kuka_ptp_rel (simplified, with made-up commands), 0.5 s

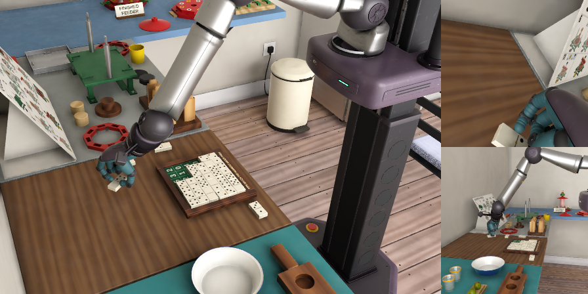R joints 4 75 6 70 100 -34 -61, 683 -83 45, 1 -1 -100, 61 -79 1, 10, tips 18 28 107, 18 64 108, 6 44 65, -10 40 58, -21 40 53. Torso joints 812. Base. Camera 910 896 869, -38 -72 -58, -89 45 3

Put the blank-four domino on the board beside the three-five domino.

PTP_REL {A1 11.68, A2 -3.64, A3 6.61, A4 12.34, A5 -50.62, A6 7.60, A7 20.10}
GRIP(0.0)
SET_middle({middle_x 0.0, middle_y 1.0, middle_z -2.0})
SET_ring({ring_x -0.6, ring_y 1.1, ring_z -1.0})
SET_little({little_x -0.5, little_y 1.1, little_z -1.2})
SET_torso({t1 -1.3})
